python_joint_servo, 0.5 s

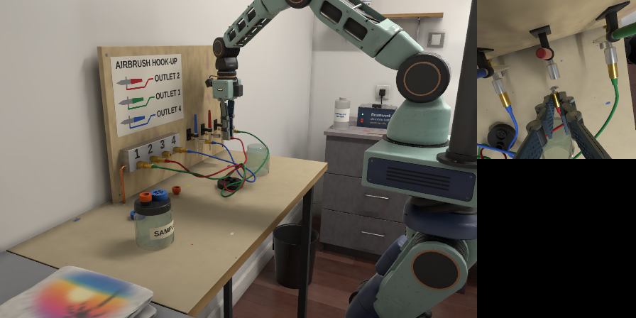R joints -5 50 -20 74 17 60 -25, 631 -68 113, -1 0 -100, 14 -99 0, 11. Torso joints 378. Base. Camera -136 971 407, 55 -79 -29, -82 -57 0
arm.servo_j([-0.096, 0.866, -0.352, 1.286, 0.302, 1.047, -0.438])
arm.gripper.move(0.011)
torso.move(0.378)
base.move(0.000, 0.000, 0.000)

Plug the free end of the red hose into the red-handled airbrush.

arm.servo_j([-0.094, 0.866, -0.352, 1.286, 0.303, 1.045, -0.441])
arm.gripper.move(0.000)
